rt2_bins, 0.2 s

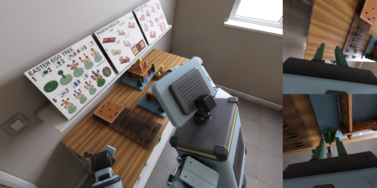R 399 -199 950, -1 0 -100, 1 -100 0, 33. L 463 343 1039, 26 -31 -91, 5 -94 33, 33. Base. Camera 154 500 1858, 36 -57 -74, -86 -51 -1

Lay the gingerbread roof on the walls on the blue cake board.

0 132 129 143 131 125 128 178 141 118 122 124 126 130 179 128 128 128
